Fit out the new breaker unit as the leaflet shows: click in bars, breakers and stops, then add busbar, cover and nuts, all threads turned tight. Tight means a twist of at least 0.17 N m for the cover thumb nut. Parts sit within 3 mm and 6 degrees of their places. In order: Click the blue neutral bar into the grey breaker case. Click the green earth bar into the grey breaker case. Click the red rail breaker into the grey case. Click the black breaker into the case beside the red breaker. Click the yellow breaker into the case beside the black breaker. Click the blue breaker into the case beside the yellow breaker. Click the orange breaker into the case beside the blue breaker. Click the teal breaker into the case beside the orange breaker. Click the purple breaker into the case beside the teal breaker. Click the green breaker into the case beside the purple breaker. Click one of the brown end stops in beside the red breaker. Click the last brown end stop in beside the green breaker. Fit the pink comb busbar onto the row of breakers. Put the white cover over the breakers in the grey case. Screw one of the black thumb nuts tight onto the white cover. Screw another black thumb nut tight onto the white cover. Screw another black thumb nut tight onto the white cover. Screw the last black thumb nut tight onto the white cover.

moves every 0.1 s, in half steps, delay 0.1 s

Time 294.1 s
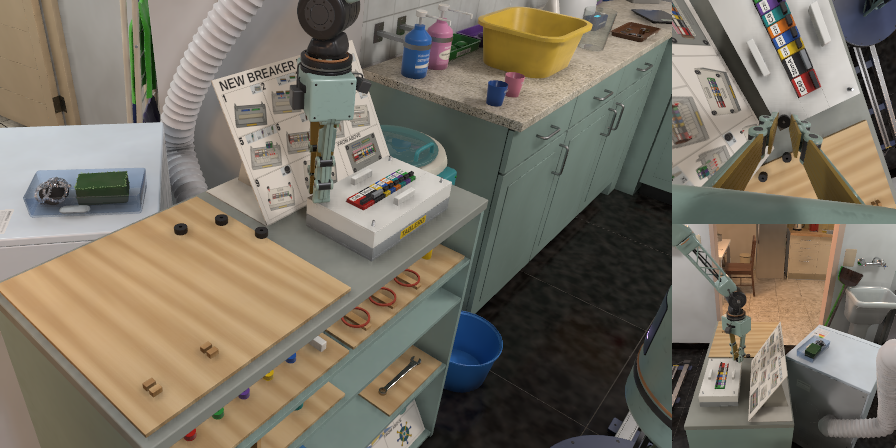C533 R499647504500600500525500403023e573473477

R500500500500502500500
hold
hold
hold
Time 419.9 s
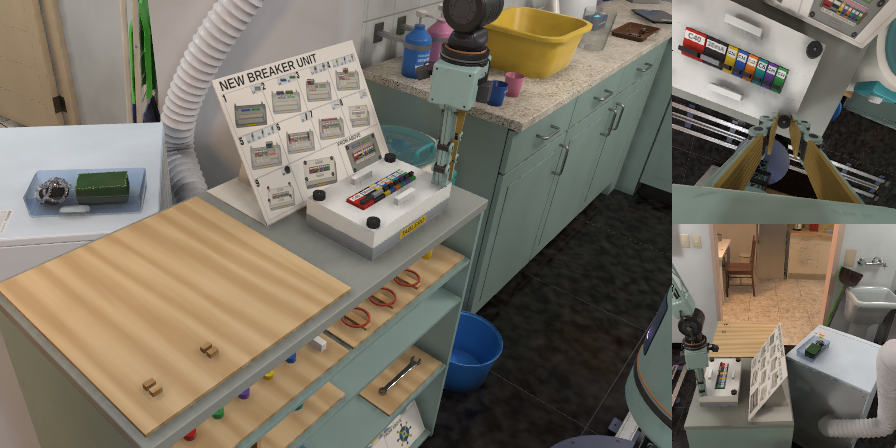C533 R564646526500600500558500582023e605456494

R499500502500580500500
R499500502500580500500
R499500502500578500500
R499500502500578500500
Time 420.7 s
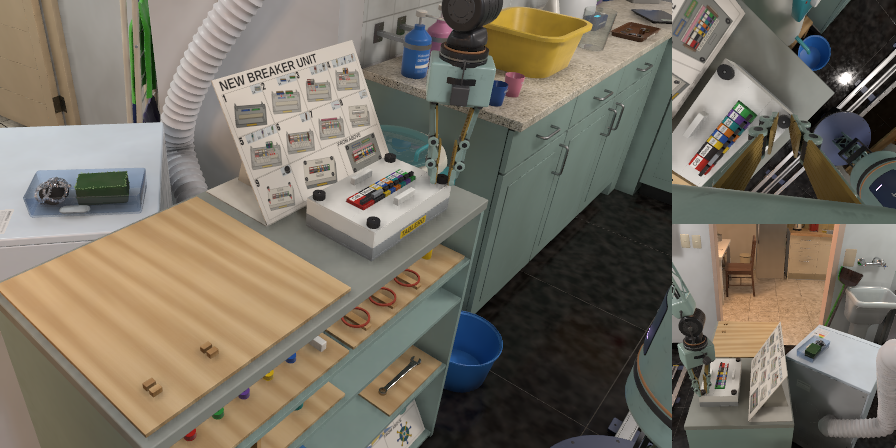C533 R563646526500600500596500473023e605456494

R500500500500578500500
R501500503499578502500
R501500503500580500500
R502500501501580498500
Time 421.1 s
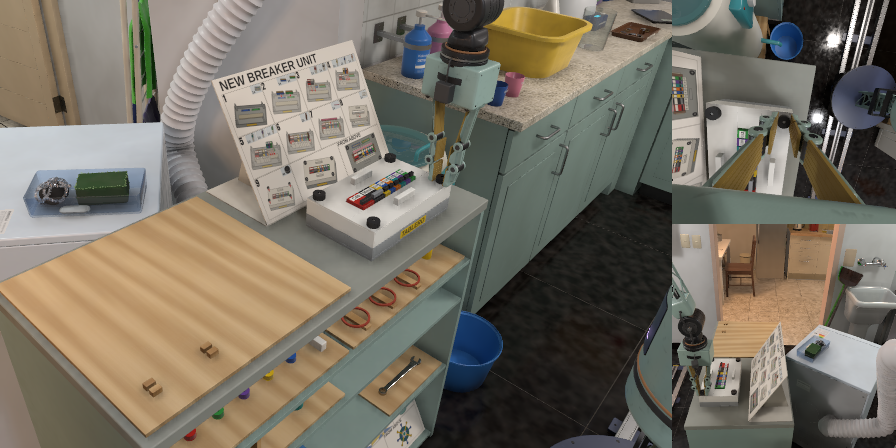C533 R563646526499600499563500422023e606456495

R500500500501578498500
R500500500499578502500
R502500501499580502500
R502500501500576500500
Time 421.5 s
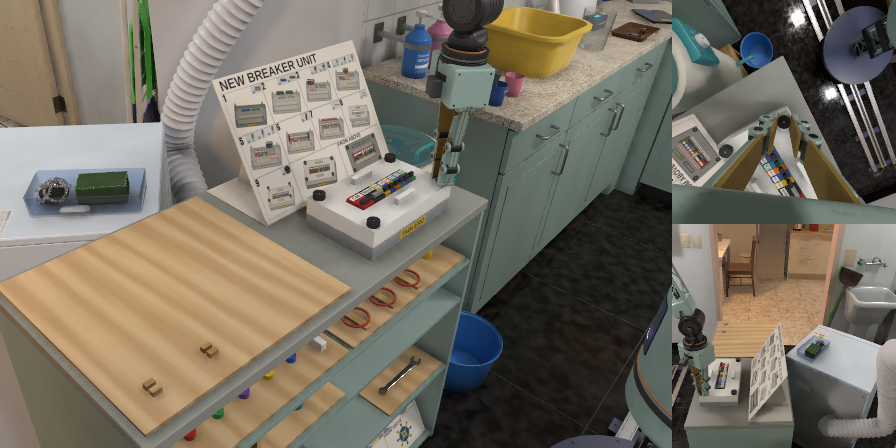C533 R563646526499600500507500400023e606456495

R500500500501568498500
R500500500501556498500
R500500500500540500500
R502500501500524500510
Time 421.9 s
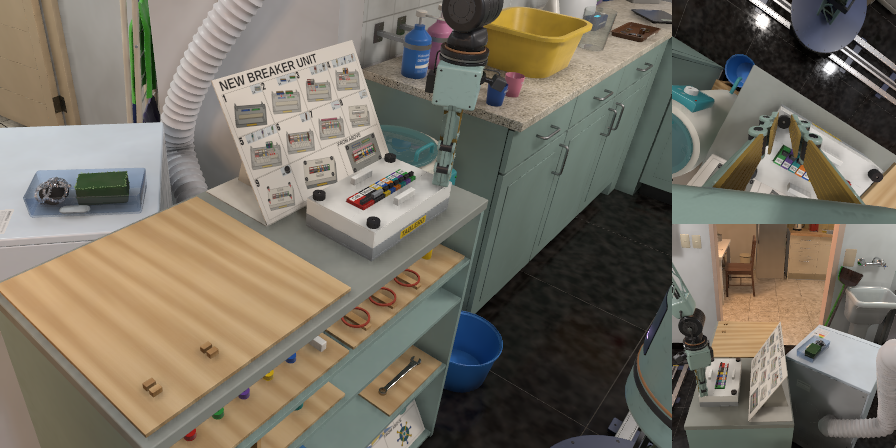C533 R563646526500600500465500406023e605456494

R502500501500510500500
hold
hold
hold
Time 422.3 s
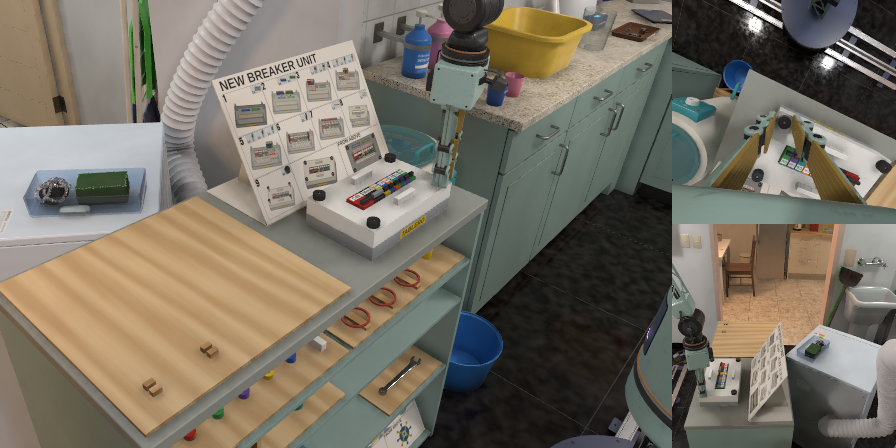C533 R564646526500600500460500408033e606456495

hold
R498500499500466500500
R498500499500432500500
R500500500500420500500
R500500500500420500500
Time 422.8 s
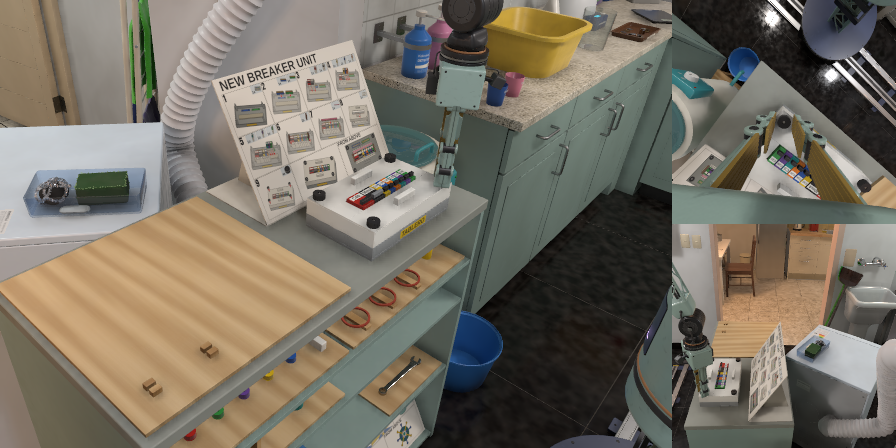C533 R563646526500600500500500400033e605456494

R500500500500420500500
R500500500500422500500
R500500500500422500500
R500500500500422500500
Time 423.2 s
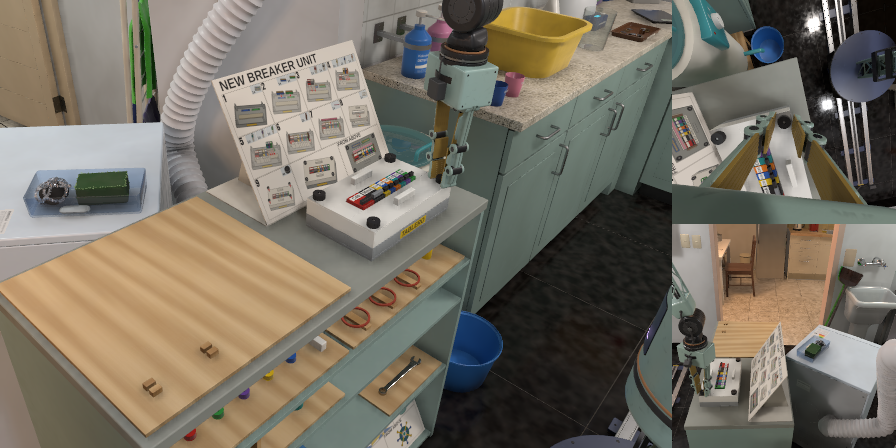C533 R563646526500600500558500418033e605456494

R500500500500422500500
R500500500500420500500
R500500500500420500500
R500500500500422500500
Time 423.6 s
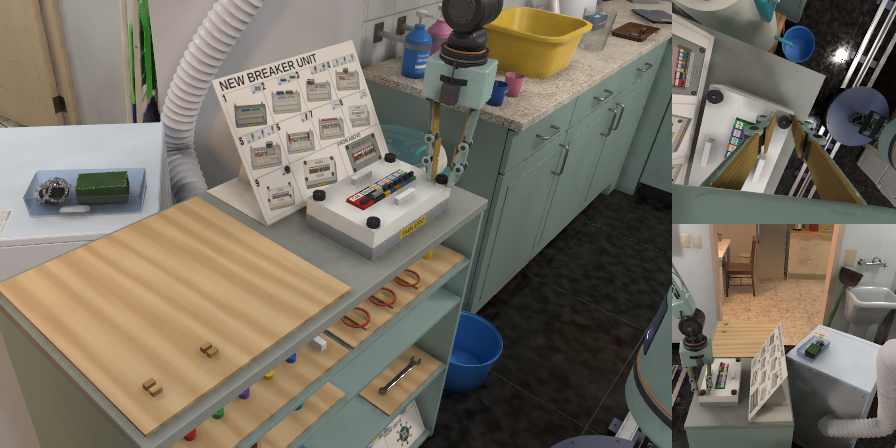C533 R563646526500600500594500467033e605456494

R500500500500422500500
R500500500500422500500
R500500500500420500500
R500500500500422500500
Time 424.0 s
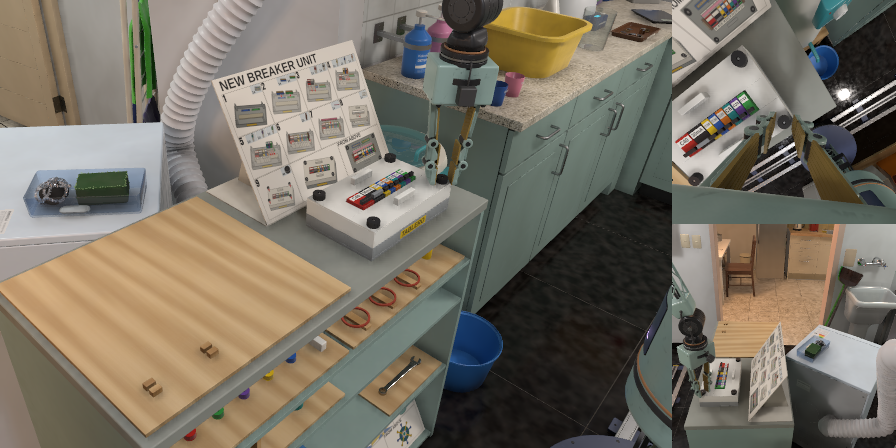C533 R563646526500600500596500527033e605456494

R500500500500422500500
R500500500500420500500
R500500500500420500500
R502500501500422500500
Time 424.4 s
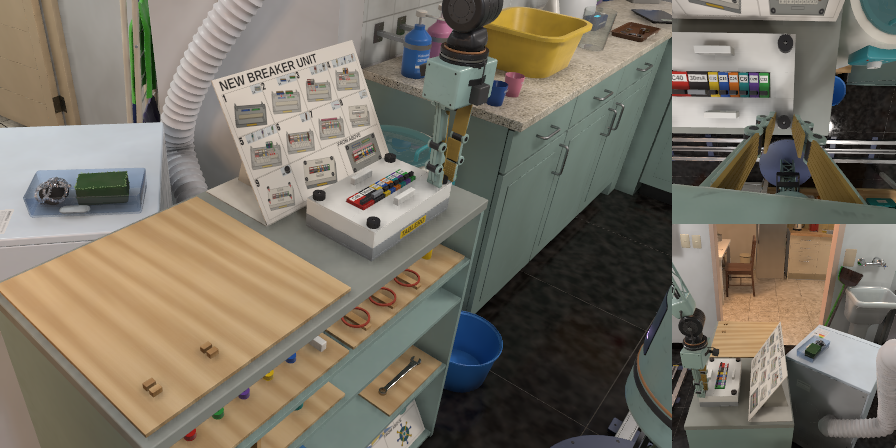C533 R563646526500600500569500573033e605456494

R502500501500422500500
R500500500500422500500
R498500499500422500500
R500500500500420500500
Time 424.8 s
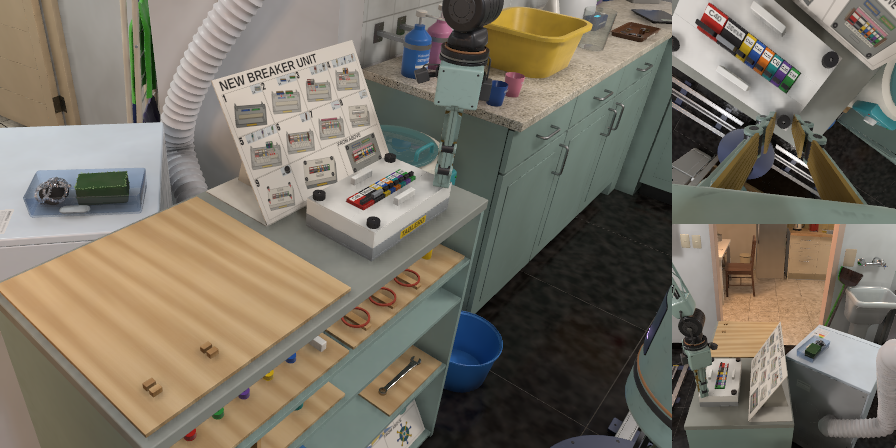C533 R563646526500600500507500600033e605456494

R500500500500420500500
R500500500500422500500
R500500500500422500500
R500500500500422500500
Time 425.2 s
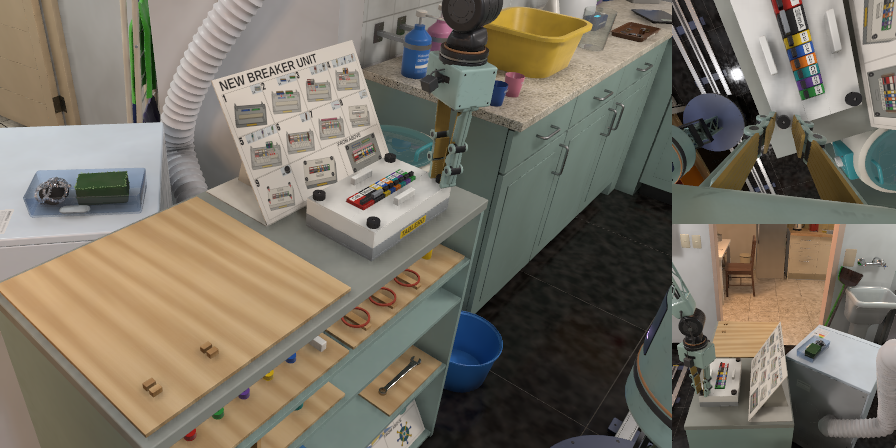C533 R563646526500600500448500586033e605456494

R500500500500422500500
R500500500500420500500
R500500500500420500500
R500500500500422500500
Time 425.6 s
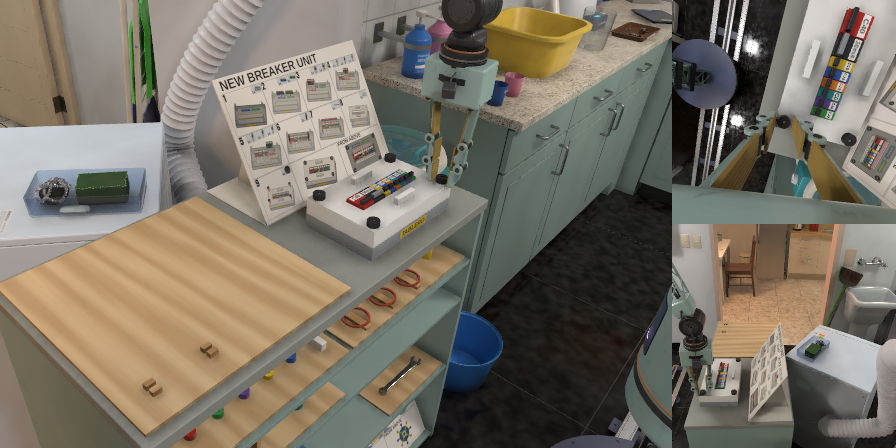C533 R563646526500600500412500547033e605456494

R500500500500422500500
R500500500500420500500
R500500500500420500500
R500500500499424502500
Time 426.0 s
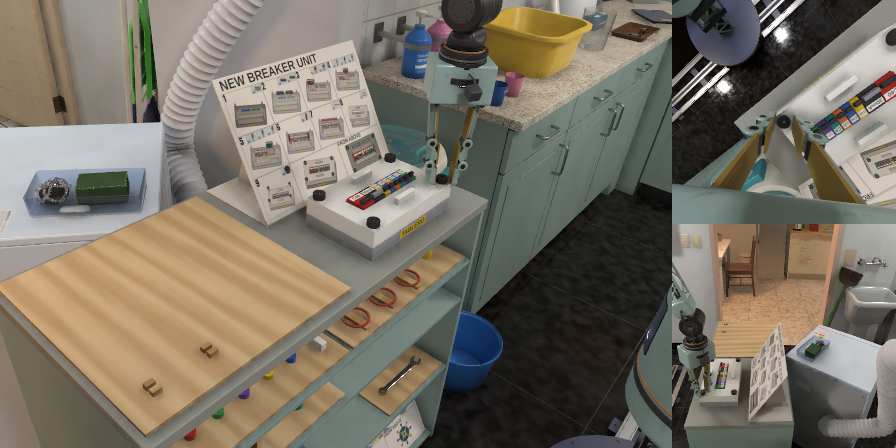C533 R563646526500600500402500480033e605456494

R500500500499432502500
R502500501500446500500
R500500500500462500500
R500500500500476500480
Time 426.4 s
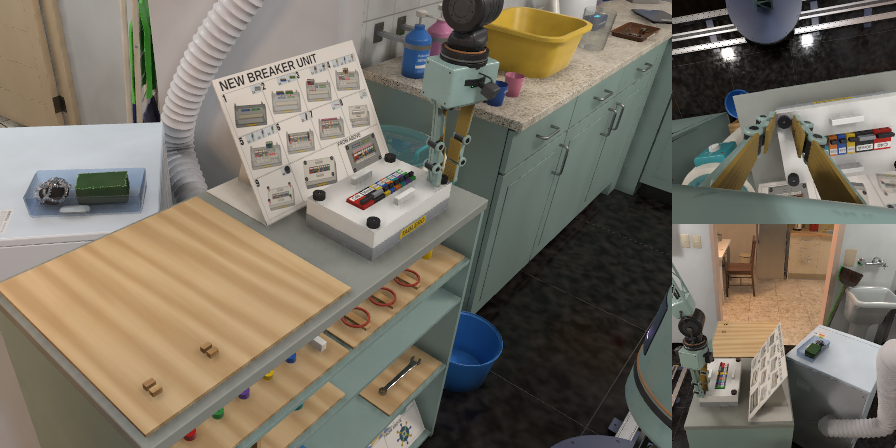C533 R563646526500600500419500441033e605456495

hold
hold
hold
hold
